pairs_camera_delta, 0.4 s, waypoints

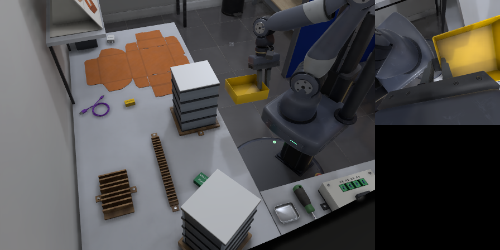R 300 -157 1205, 8 90 42, -95 19 -23, 20. Base. Camera 969, -1 -66 -76

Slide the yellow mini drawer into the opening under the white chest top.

position x=-39 y=-46 z=-2 rotation rx=+4.3 ry=-0.3 rz=+7.0 grip=-20 | base forward=+0 left=+0 turn_left=+0.0
